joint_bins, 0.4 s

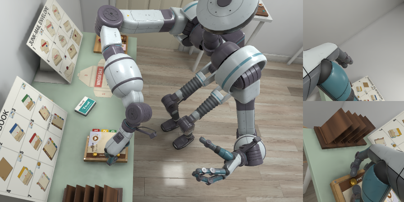R joints 136 10 -106 98 -121 70 -92, 753 198 831, 1 -1 -100, 99 16 0, 7, tips 17 37 133, 35 74 135, 9 55 90. L joints 17 23 50 142 81 -44 63, 515 418 1033, 65 -76 8, -75 -65 -13, 119, tips 21 13 152, 30 -130 154, 6 -130 154. Torso joints 282. Base. Camera 928 509 1773, -41 -42 -81, -84 52 15

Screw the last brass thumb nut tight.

128 128 128 128 128 128 128 0 131 135 128 126 121 127 128 128 128 128 128 128 128 128 128 128 255 128 128 128 128 128 128 128 128 128 128 128 128 128
